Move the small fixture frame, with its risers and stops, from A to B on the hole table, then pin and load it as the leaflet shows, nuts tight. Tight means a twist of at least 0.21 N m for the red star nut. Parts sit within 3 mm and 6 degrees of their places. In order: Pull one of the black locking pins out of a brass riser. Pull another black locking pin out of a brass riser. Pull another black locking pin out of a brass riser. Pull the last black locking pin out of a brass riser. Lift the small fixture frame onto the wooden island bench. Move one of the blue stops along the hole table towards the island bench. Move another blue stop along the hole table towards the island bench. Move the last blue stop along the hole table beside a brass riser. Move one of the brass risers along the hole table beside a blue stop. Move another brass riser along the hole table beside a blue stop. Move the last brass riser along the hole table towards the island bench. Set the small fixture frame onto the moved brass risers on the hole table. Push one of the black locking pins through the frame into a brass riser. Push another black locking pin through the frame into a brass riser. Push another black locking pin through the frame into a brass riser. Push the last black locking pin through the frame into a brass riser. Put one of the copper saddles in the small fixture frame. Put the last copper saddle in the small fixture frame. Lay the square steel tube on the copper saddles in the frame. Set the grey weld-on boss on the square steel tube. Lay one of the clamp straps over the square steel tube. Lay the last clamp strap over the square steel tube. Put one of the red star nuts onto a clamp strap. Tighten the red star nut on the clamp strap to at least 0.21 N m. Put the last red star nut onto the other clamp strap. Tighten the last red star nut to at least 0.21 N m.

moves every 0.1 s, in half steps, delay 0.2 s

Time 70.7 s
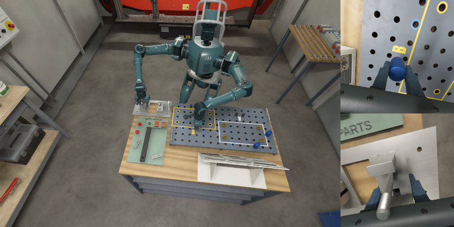C555 R439762457499600498400499510045e437681528 L538740394501600499510500599031e607677423

L437522525e443514510
L465528515e467518505
L488530505e487516501
L498528501
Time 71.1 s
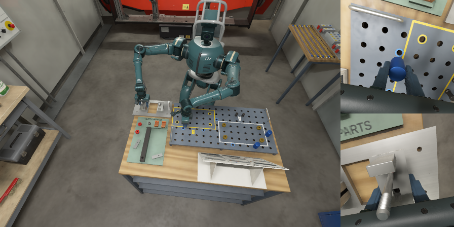C555 R439762457499600498400499510045e437681528 L520743401501600499510500599031e591678425

L500518500
hold
hold
hold
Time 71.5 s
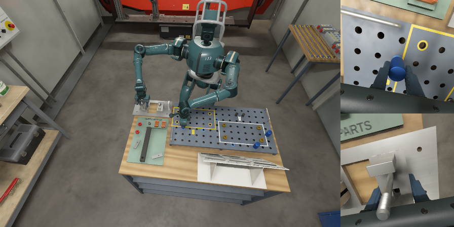C555 R439762457499600498400499510045e437681528 L519749402501600499510501599031e589681425

hold
hold
L503498497
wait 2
L501500502
hold
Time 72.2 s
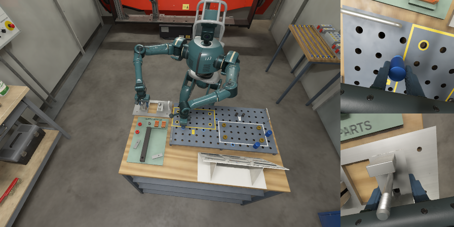C555 R439762457499600498400499510045e437681528 L519749402501600499510501599031e589681425

hold
L501502502
L500504503
L500504503
L501504502
L501504502
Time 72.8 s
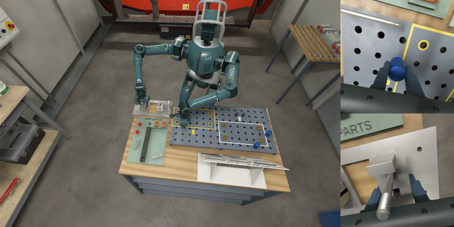C555 R439762457499600498400499510045e437681528 L519749402501600499510501599031e589681425

L500504500
hold
hold
hold
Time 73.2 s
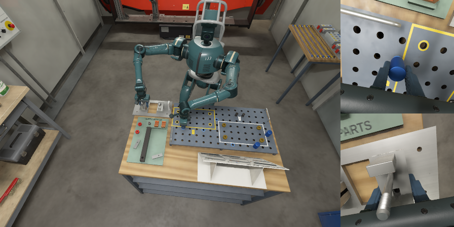C555 R439762457499600498400499510045e437681528 L519750402501600499510501599031e589682425

L501506502
L501514502
L503518500
L502514499
L502508499
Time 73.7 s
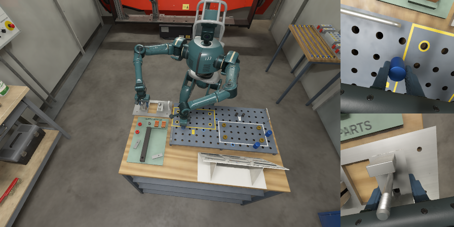C555 R439762457499600498400499510045e437681528 L519753402501600499510501599031e589683425

hold
hold
L500504500500500500511
hold
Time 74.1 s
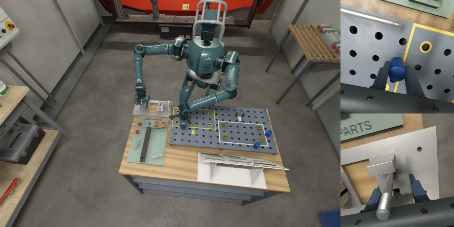C555 R439762457499600498400499510045e437681528 L519754402501600499510501599031e589683425

hold
L501500502
L501486502
L503462500
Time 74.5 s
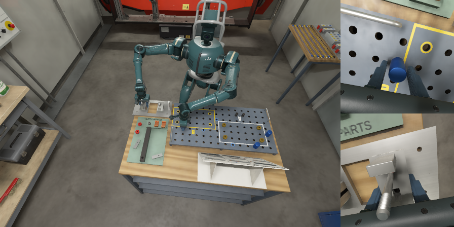C555 R439762457499600498400499510045e437681528 L519754402501600499510501599042e589684425

L517440496
L544432486
L573444477
L593472473
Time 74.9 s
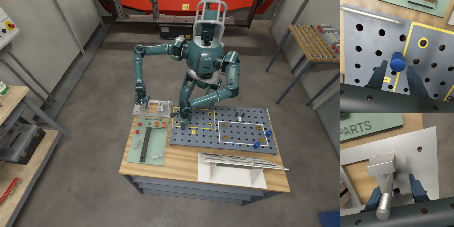C555 R439762457499600498400499510045e437681528 L521746401501600499510501599042e591680425

L604492471500500500503
L607498468
L606496469e588496503
L606496469e584496509
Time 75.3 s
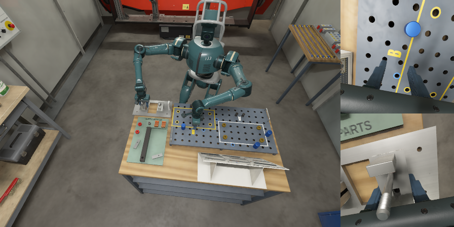C555 R439762457499600498400499510045e437681528 L541740395500600499510501599045e608676423

L607496468e583500513
L607498468e577506515
L609496467e575508519
L607498468e569508522
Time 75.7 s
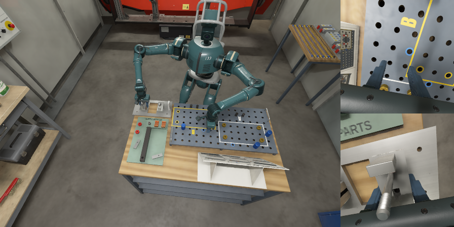C555 R439762457499600498400499510045e437681528 L563740389500600499510501599045e626676425

L606498469502500499503
L606496469
L607498468
L609498467
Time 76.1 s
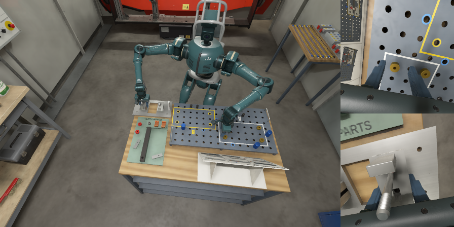C555 R439762457499600498400499510045e437681528 L585739382501600500510500599048e642678429

L607500468
L607500468
L607502468e531506521
L604502468e523502517
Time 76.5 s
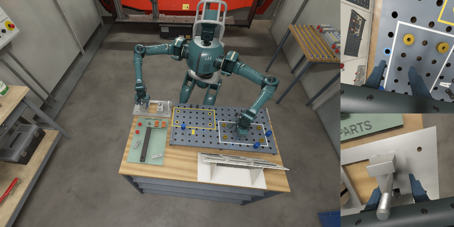C555 R439762457499600498400499510045e437681528 L608739375501600500510500599048e652681434

L606506469500500500503
L603510469
L588516474
L564524482
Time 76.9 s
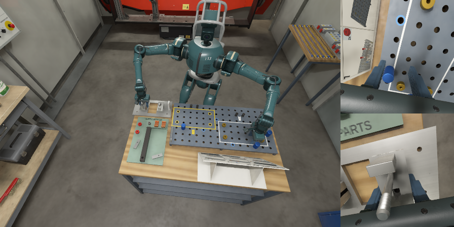C555 R439762457499600498400499510045e437682528 L630740368500600500510500599051e658682438

L532524491
L513512497
hold
hold
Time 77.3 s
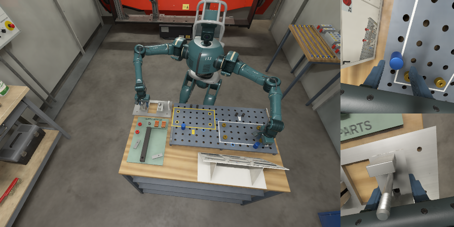C555 R439762457499600498400499510045e437682528 L641744365500600500510500599051e658685438

L500500500
L500508500
L499520498
L499530498
L500534497
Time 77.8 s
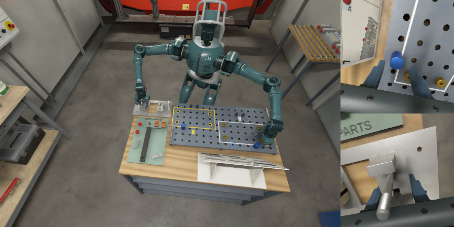C555 R439762457499600498400499510045e437682528 L641744365501600500510500599051e658685438

L502532499
L500530500
L501522502
hold
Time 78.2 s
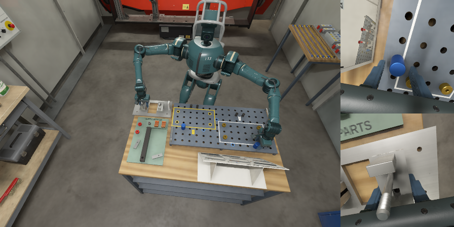C555 R439762457499600498400499510045e437682528 L641751364501600500510500599051e658687437

hold
hold
L500500500500500500460
L500500500500500500460
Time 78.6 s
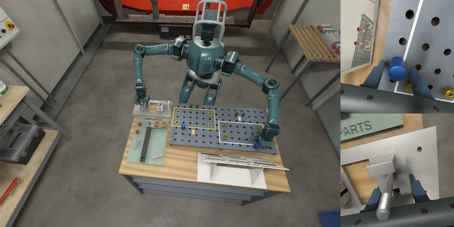C555 R439762457499600498400499510045e437682528 L641754365501600500510500599051e658688437

L500500500500500500460
L500500500500500500463
hold
hold
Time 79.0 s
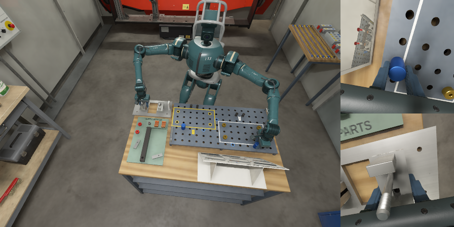C555 R439762457499600498400499510045e437682528 L641754365501600500510500599031e658688437

L500488500
L500468500
L482456507
L452456521
L424464531e504480505
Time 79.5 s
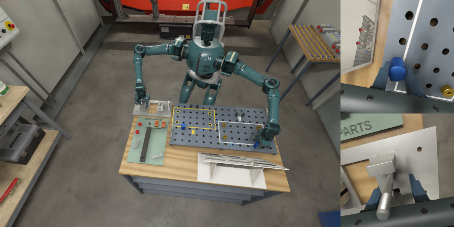C555 R439762457499600498400499510045e437682528 L641751364501600500510500599031e658687437

L408474537
L399482540
L398488541
L395490541
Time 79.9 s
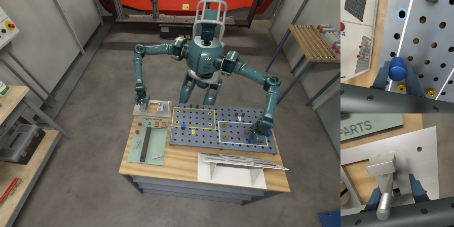C555 R439762457499600498400499510045e437681528 L627743370501600500510500599031e659684438

L398492541
L398494541e467484481
L398494541e460480479
L398494541
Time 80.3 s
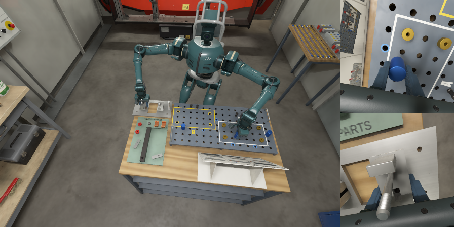C555 R439762457499600498400499510045e437681528 L605742379501600500510500599031e654682435

L398496541
L398498541
L398500541
L402504540e433486478
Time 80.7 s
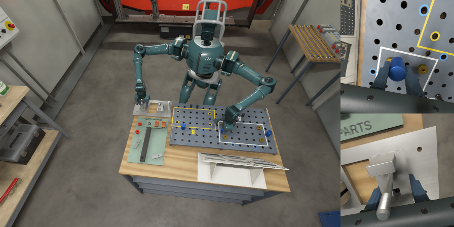C555 R439762457499600499400499510045e437681528 L584741387501600500510500599031e645678430

L404510539
L423516530
L452524521
L479530510
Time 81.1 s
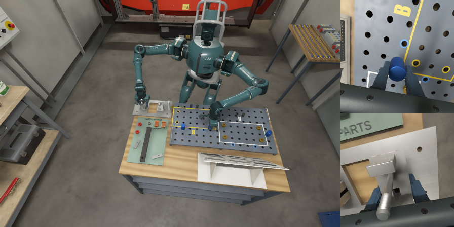C555 R439762457499600499400499510045e437681528 L563742395501600500510500599031e631676426

L494530502
L500524500
hold
hold
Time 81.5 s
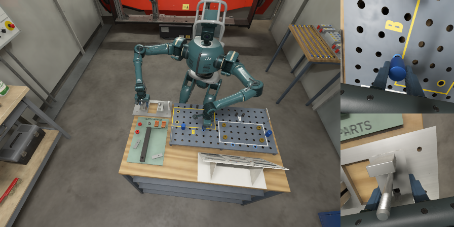C555 R439762457499600499400499510045e437681528 L556747398501600500510500599031e625678424

hold
L500500500
L501502502
L501504502
L501504502
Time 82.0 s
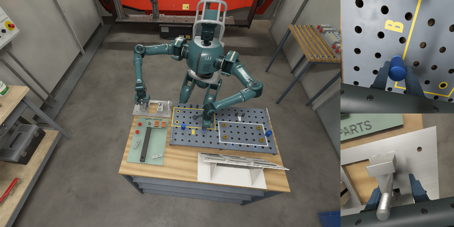C555 R439762457499600499400499510045e437681528 L556749398501600500510500599031e625679424

L500504500
hold
L500502500
hold
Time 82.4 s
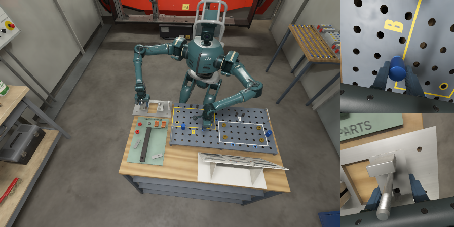C555 R439762457499600499400499510045e437681528 L556750398501600500510500599031e625679424

hold
hold
L501506502
L501514502
L503518500
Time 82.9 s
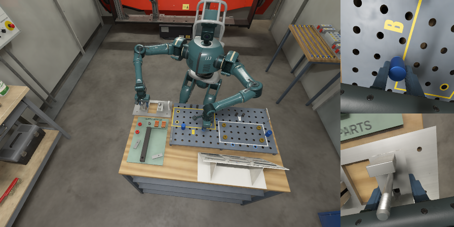C555 R439762457499600499400499510045e437681528 L556751398501600500510500599031e625680424

L502514499
L500508500
hold
hold
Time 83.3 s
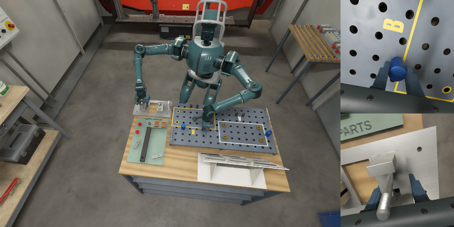C555 R439762457499600499400499510045e437681528 L556754398501600500510500599031e625681423

L500502500500500500511
hold
hold
hold
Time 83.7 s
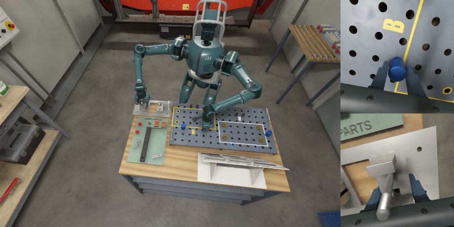C555 R439762457499600499400499510045e437681528 L556754398501600500510500599039e625681423

L501486502
L503464500
L520446499
L549442495
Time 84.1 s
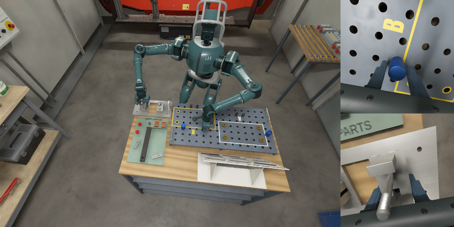C555 R439762457499600499400499510045e437681528 L556752398501600500510500599042e625681423

L578454493e571482523
L596476491e580492528
L604492492500500500503
L610496489
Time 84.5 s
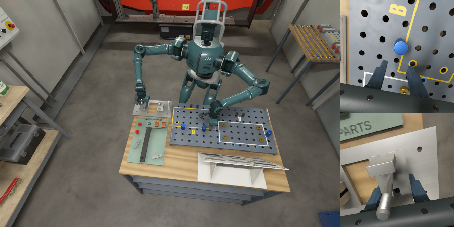C555 R439762457499600499400499510045e437681528 L568742397500600499510501599042e634677426

L608496491
L607494489
L607494489
L610496489
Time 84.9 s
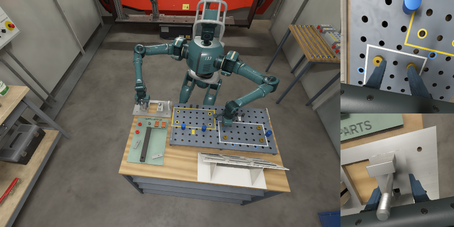C555 R439762457499600499400499510045e437681528 L590741395500600499510501599045e652679434

L608496491
L607496489500500500503
L607496489
L608496491
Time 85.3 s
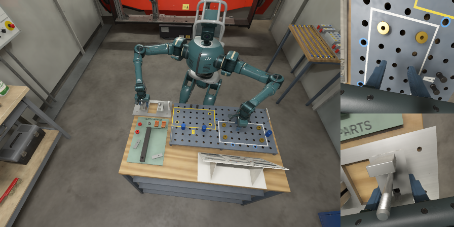C555 R439762457499600499400499510045e437681528 L613740393500600499510501599045e665685444

L606496490
L607498489
L607500489
L608502491
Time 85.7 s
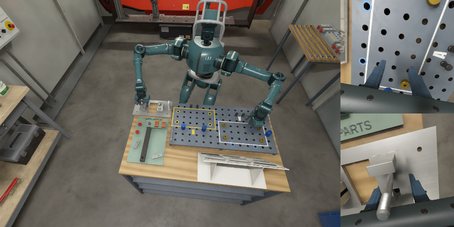C555 R439762457499600499400499510045e437681528 L635739390500600500510500599048e674690454

L604504489500500497503
L603510490
L587516491
L559522494
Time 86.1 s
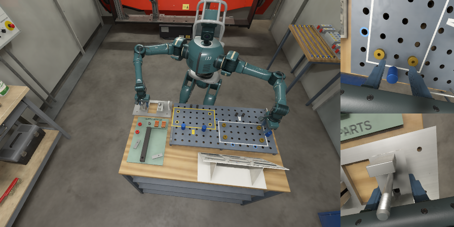C555 R439762457499600499400499510045e437681528 L657740388500600500510500599051e678693460

L531522497
L513512499
hold
hold
